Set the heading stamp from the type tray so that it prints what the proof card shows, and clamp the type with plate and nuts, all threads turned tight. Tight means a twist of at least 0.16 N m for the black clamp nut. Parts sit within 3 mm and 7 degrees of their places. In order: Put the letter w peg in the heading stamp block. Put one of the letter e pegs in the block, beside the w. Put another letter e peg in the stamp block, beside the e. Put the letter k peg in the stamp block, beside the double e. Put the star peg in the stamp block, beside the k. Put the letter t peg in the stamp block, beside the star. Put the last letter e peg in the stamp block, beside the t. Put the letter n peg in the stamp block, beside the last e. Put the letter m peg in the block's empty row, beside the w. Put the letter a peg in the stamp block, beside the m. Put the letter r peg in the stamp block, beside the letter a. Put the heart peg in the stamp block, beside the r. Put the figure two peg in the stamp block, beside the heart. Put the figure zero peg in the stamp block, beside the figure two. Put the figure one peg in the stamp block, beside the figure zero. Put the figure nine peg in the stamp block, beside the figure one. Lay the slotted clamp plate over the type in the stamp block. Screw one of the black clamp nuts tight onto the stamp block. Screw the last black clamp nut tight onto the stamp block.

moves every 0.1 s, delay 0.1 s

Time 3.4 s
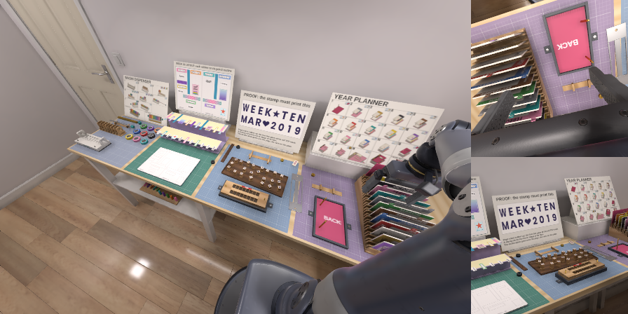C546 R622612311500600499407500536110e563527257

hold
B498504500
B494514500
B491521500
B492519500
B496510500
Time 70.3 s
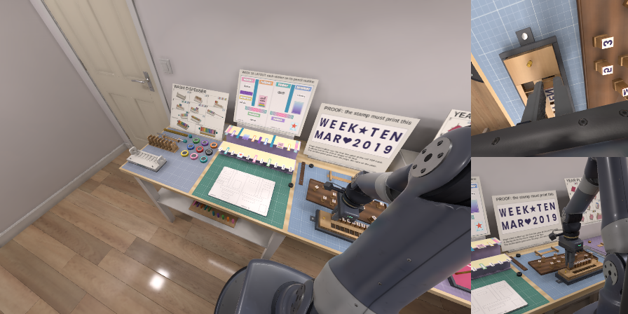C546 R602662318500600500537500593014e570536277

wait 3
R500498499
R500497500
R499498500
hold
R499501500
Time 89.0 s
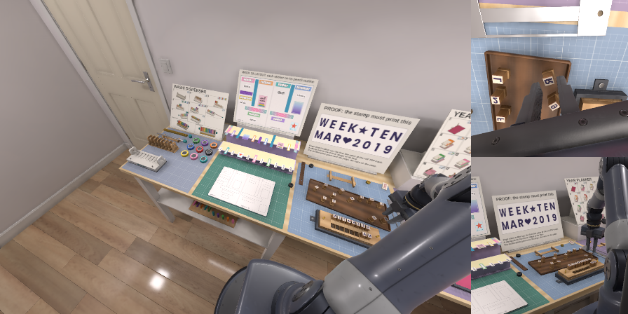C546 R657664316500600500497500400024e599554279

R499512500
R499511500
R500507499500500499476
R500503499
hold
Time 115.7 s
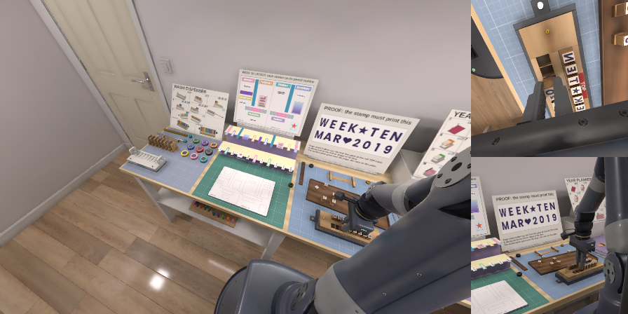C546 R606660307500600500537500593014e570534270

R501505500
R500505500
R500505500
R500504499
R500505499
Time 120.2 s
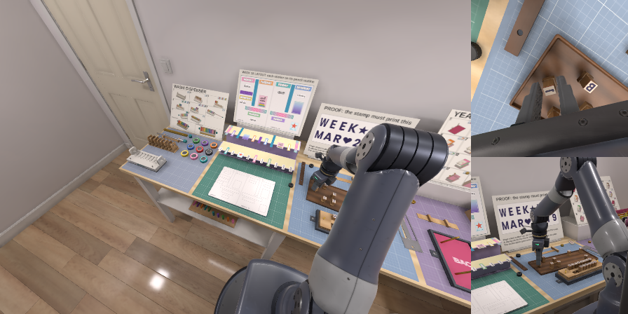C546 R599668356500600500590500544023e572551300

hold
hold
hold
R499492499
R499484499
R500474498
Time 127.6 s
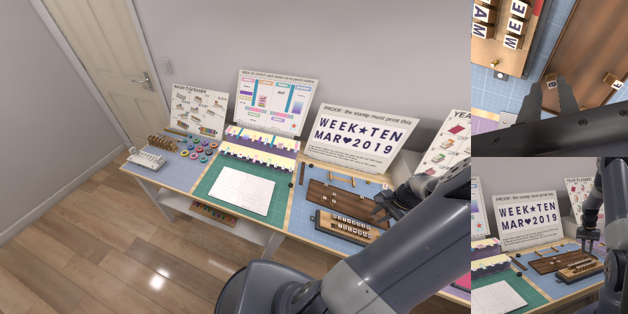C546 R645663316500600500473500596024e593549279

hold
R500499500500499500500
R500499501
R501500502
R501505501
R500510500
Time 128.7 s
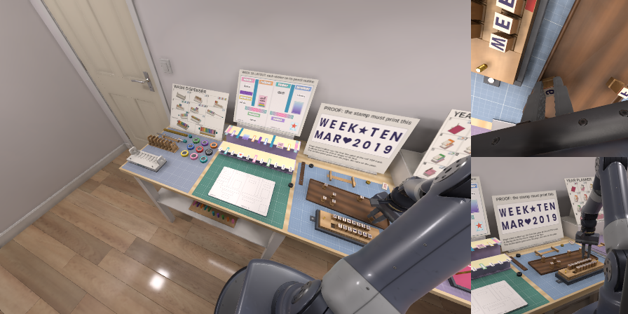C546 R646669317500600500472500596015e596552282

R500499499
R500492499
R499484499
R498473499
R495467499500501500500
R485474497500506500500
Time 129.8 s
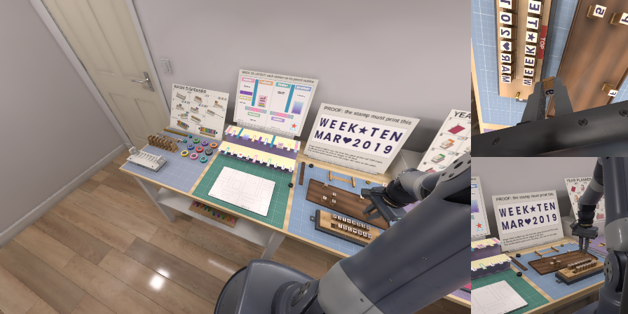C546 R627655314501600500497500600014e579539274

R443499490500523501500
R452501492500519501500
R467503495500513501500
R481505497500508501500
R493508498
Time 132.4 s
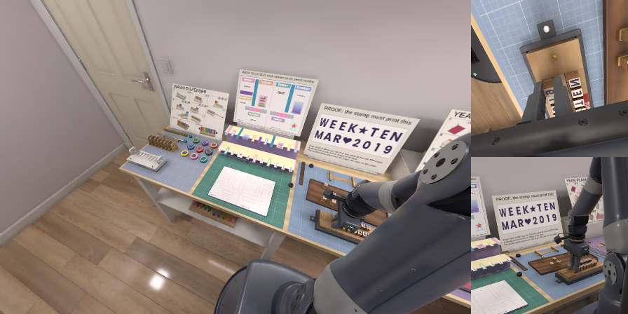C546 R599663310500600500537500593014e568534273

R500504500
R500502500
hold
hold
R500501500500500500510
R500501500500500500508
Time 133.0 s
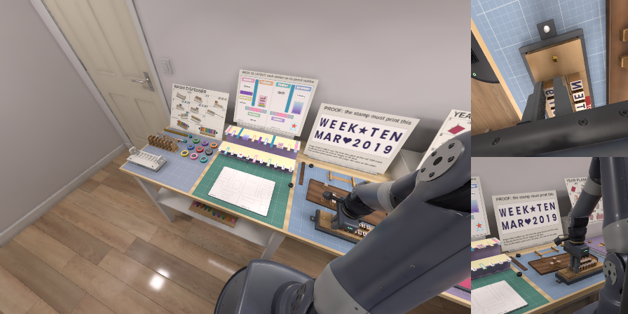C546 R599664310500600500537500593014e569535274

hold
hold
R500496499
R500491499
R502487500500501500500
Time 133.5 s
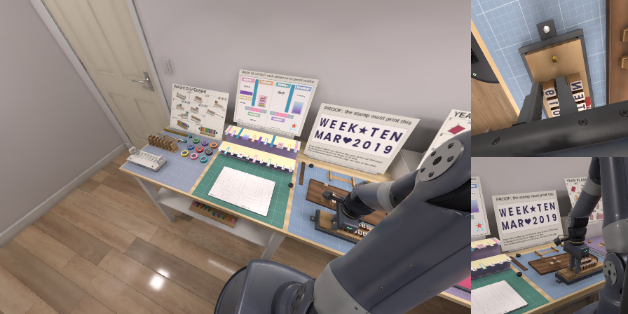C546 R599664310500600500537500593022e569535274

R505485500500503500500
R514488500500507500500
R527493501501514500500
R539498502500521501540
R551500503500528500540
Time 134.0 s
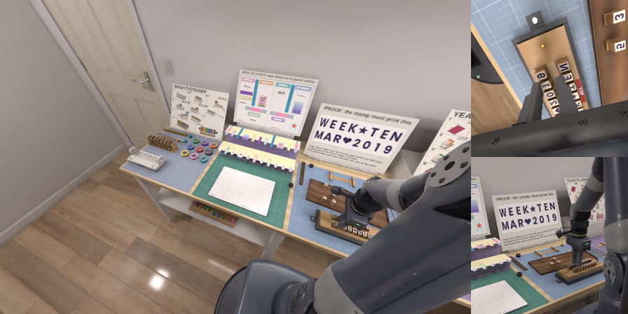C546 R609657315500600500548500588022e572533275

R558500504500531500540
R561499504500532500539
R562500503500533500500
R562500503500533499500
R561499503500533499500
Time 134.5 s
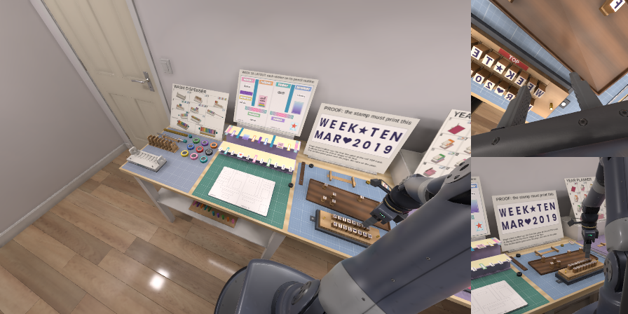C546 R636658312499600500588501547063e586542275

R561499504500533499500
R560500504500532500500
R556500503500529500500
R547500502500525499500
R534501502500519499500
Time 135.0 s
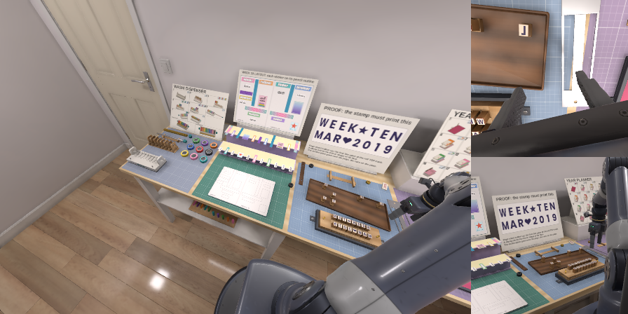C546 R669658314499600500599501488075e605558278

R521507501500512499500
R509517501
R502523501500501499500
R499521500
R499513500
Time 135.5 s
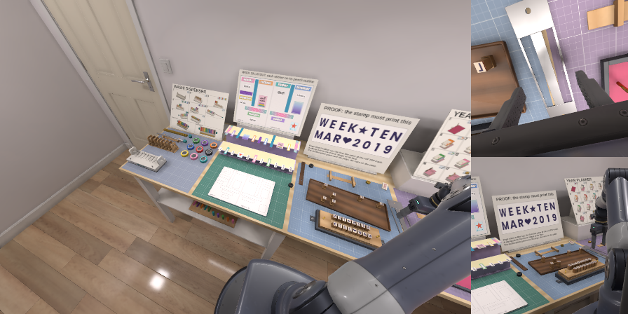C546 R680665314500600500595500468075e612568280

R499505499
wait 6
R499499500
hold
hold
R500501500
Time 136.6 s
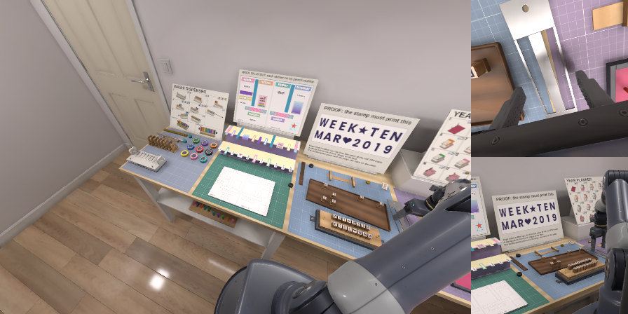C546 R680668314500600500595500468075e613569280

R500505501500499500500
R500509501
R500510500
R499509500
R499506500500500500460
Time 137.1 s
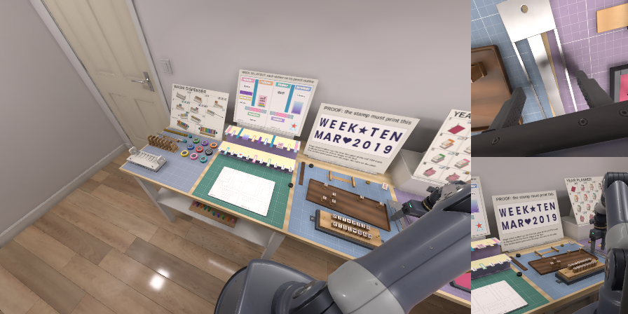C546 R680672315500600500595500469075e614572281

R499503500500500500460
R500500499501500500460
R500500499501500500460
R499500499500500500490
R499500499500500500490
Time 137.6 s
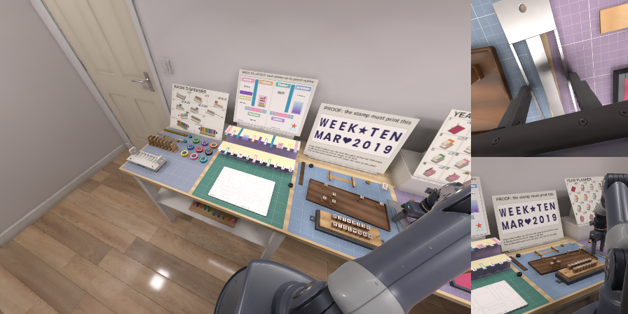C546 R680674315500600501595500469057e615573281

R499499499500500500490
R499494499
R499485500
R500472500
R498464499500499500500
R492467498500495500500
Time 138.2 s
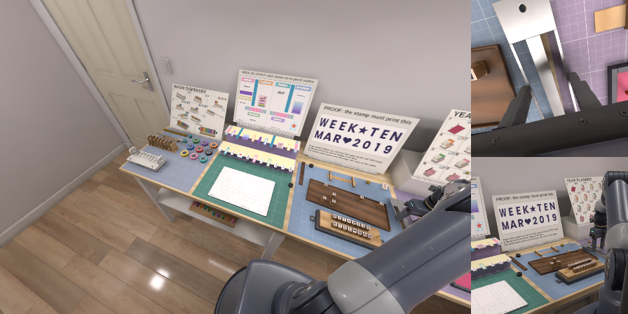C546 R680667315500600500595500469057e613569280

R483476498500490500500
R470487497500482500500
R458495495500473500500
R449498493500467500500
R441499493500463500500
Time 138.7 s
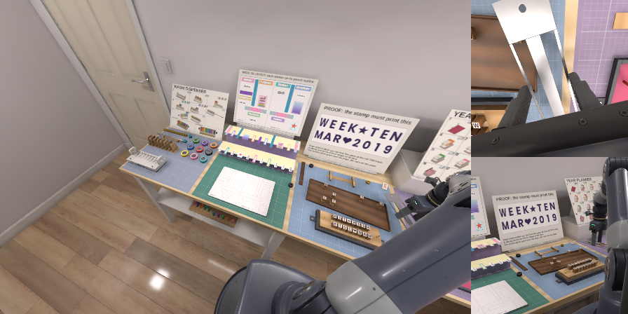C546 R668657314500600501600500496057e603556278

R440499493499462500500
R439499493499460500500
R440500493500461500500
R441500493500462501500
R446500493500466501500
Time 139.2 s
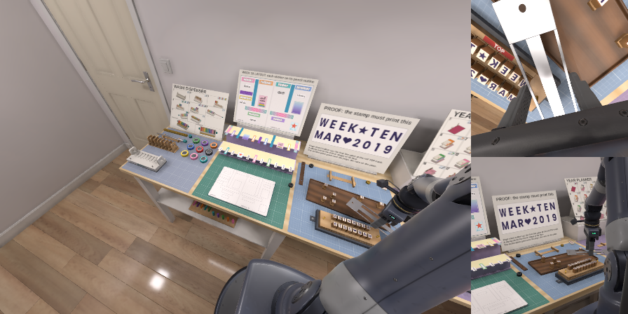C546 R636657310501600500577499564057e584541273

R457501494500472501500
R469503496500480500500
R481504498500488500500
R492502499500494501500
R498500500
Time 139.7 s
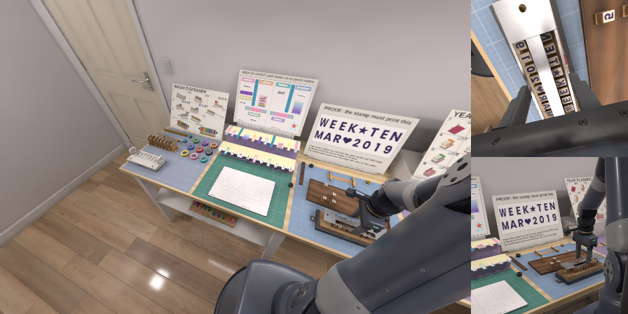C546 R615658308500600500539500592057e573535271

hold
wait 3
R501500500
hold
hold
hold
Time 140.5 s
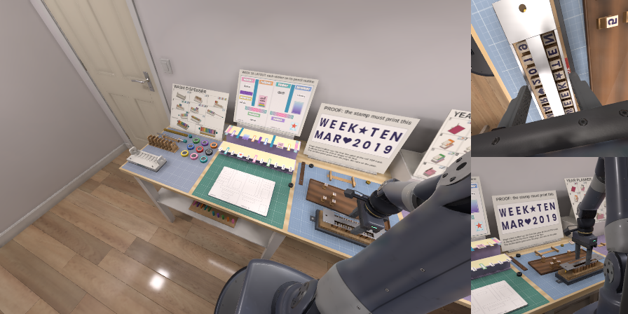C546 R615658308500600500538500593057e574535271

R500501499
R501503499
R501504499500499499500
R500504500
R499505500500500500500
R500505500
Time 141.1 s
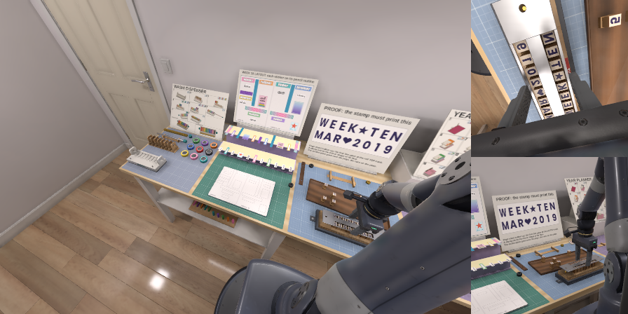C546 R615660308500600500537500593057e574536272

R500505499
R500506499
R500506499
R500498499
hold
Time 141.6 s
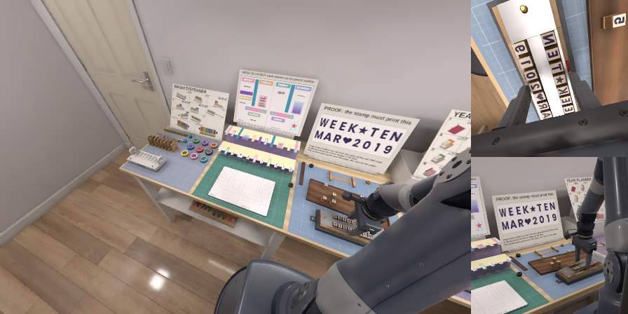C546 R615663308500600500537500593057e576537273

R500497500
hold
hold
hold
R500496499
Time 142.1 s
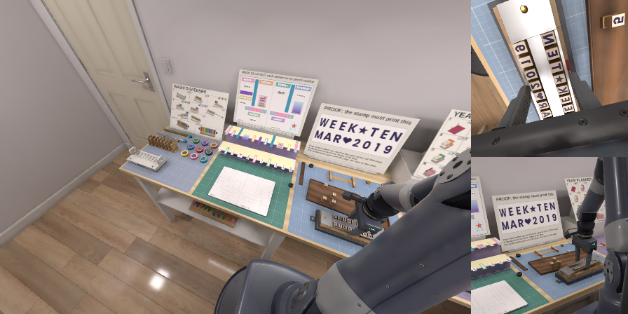C546 R615662308500600500537500593057e576537273

R500492499
R500490500
R500491500
R500494499
hold
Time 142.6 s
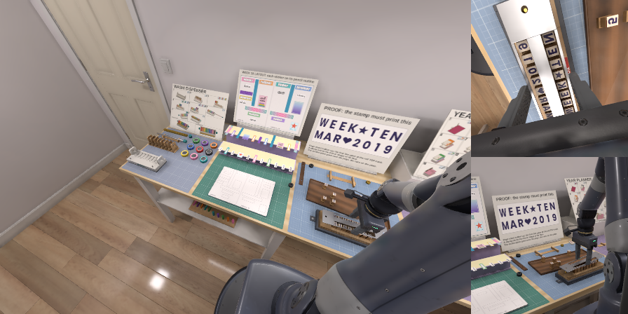C546 R615658308500600500537500593057e574535271

R500500500
hold
hold
hold
R500499499500500501500
R500500500501500503500
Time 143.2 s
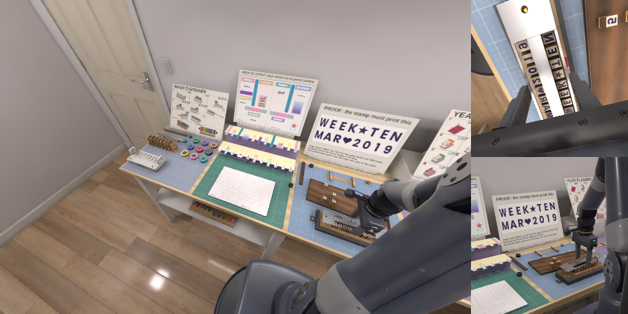C546 R615658308500600500537500593057e573535271

R500500500502500504500
R499500500502500505500
R499500499502500505500
R500500499
R500500500501500502500
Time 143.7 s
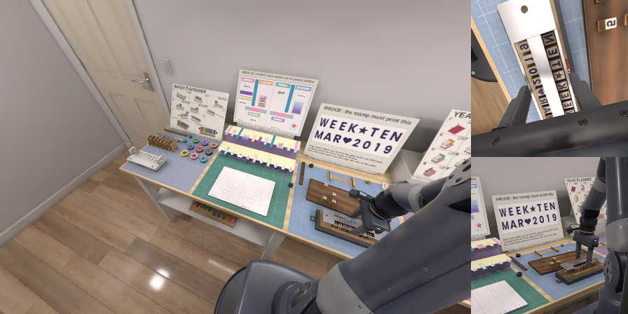C546 R615658308492600503537500593057e576536270

hold
R500499499500500500500
R500499499
hold
R500502499
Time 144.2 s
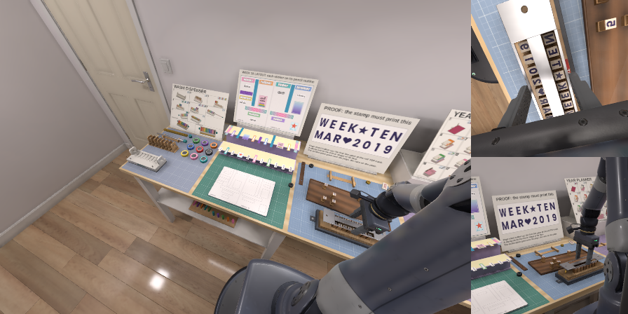C546 R615658308491600504537500593057e576536270

R500504499
R500505499
R500505499
R500505500
R500504500
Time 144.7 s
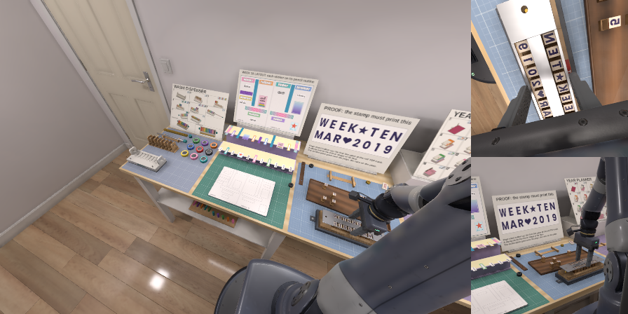C546 R615661308491600504537500593057e578537271

R500504500
R500505499
R500505499
R500504499
R500504500
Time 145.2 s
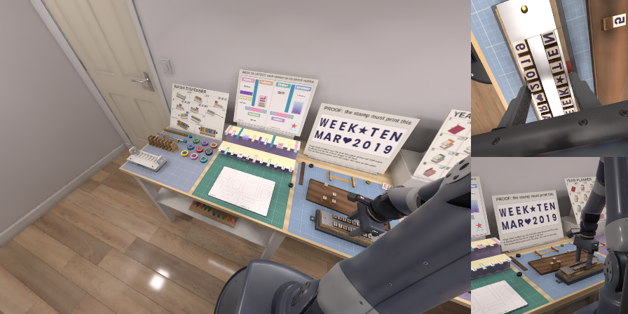C546 R615664308491600504537500593057e579538273

R500504500
hold
hold
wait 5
R500499499500500500511
R500500499
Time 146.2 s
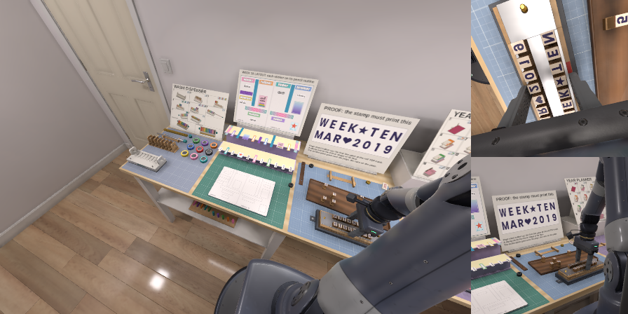C546 R615665308491600504537500593057e580539273

hold
hold
hold
R499495500
R499488500
R499484502500498500500
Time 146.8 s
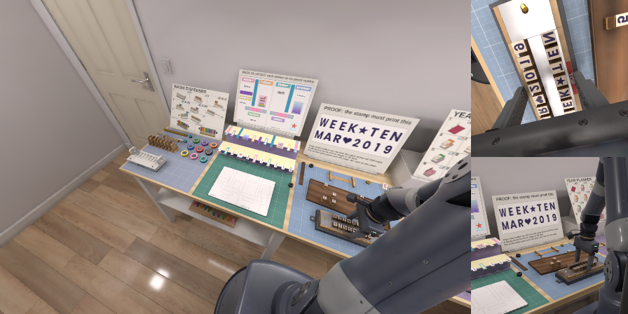C546 R615664308491600504537500593068e580539273

R497483504500496500500
R490488512500489499500
R482494522500481499468
R474499533499472498500
R466500542500464498500
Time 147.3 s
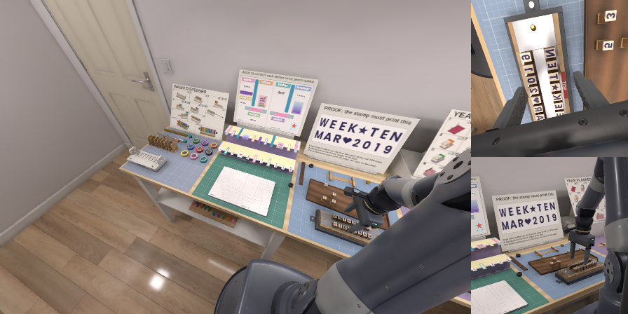C546 R614656318492600502522500598067e578535278

R462500547500459498500
R462500548501458498500
R462500549501458498500
R461499550502458498500
R462499548502459499500
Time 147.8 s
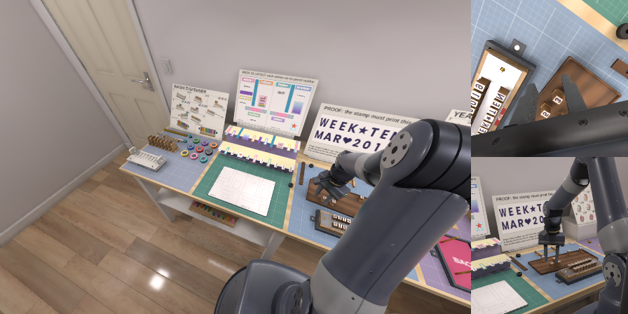C546 R591658339497600497449501586036e566540286

R463500547502460499500
R468500541502465499500
R475500531502473500500
R485506519502483500500
R493516509501492500500
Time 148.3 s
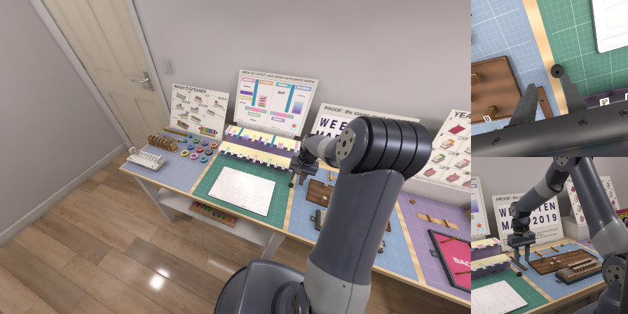C546 R573658362500600499406501534036e558546299

R498520503
R500519500
R501512499501500501500
hold
hold
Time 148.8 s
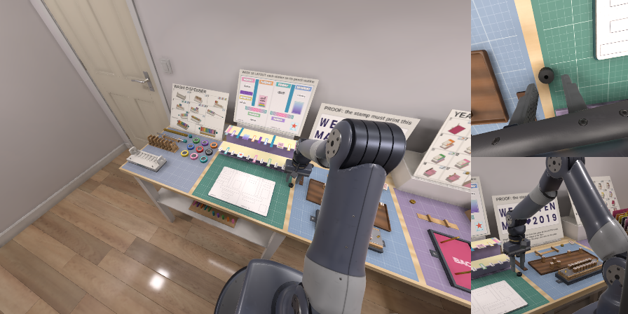C546 R571667365500600499404500526036e558550304

R500499499
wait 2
R500499498
hold
R501499497
R501499495
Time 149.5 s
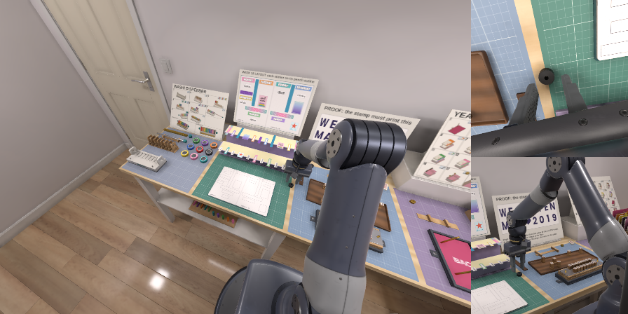C546 R571667365500600500404500526036e558550304

R500499495
R500501496
R501507498
R501512499
R500512499
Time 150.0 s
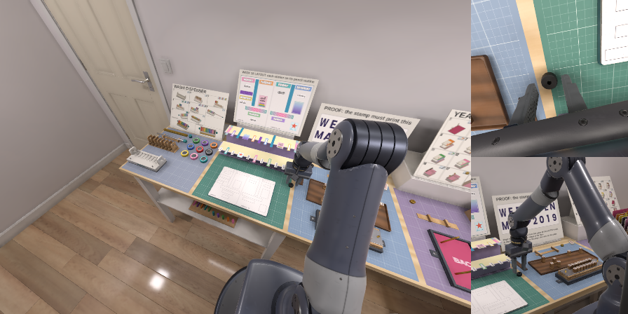C546 R571669363500600500404500526036e558550304

R500509499500500499464
R500505499
hold
hold
hold
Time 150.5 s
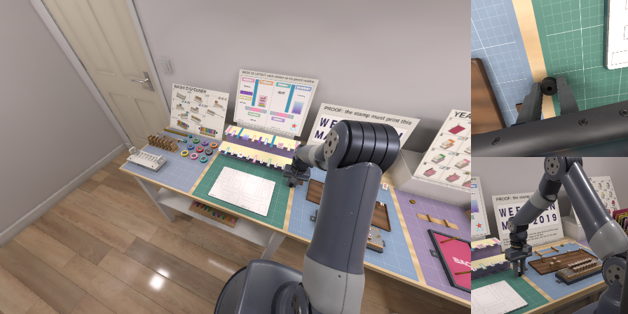C546 R571673363501600500404501527023e558552306

hold
R500498499
R500492499
R500485499
R501474499
R501467497500497501500
R503470491500491501500
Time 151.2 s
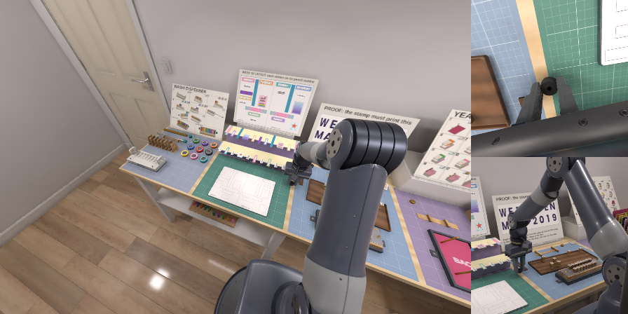C546 R571666363501600500404501526023e557549303

R506479484500483500500
R510489475500472499500
R513496468500463500500
R515499463500457500500
R517500459500453499500
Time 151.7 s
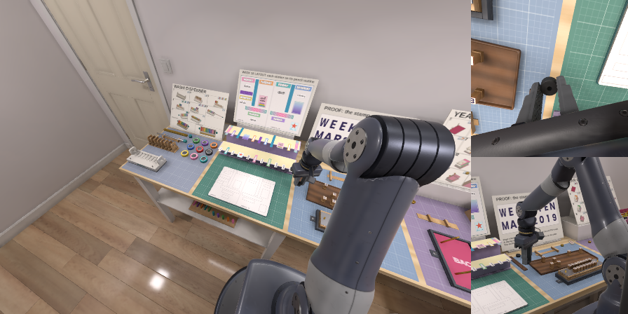C546 R575657353500600500401500485023e558541292

R517500458500452499500
R517499458499451500500
R517499458499451499500
R515500461500454499500
R514501464500458500500
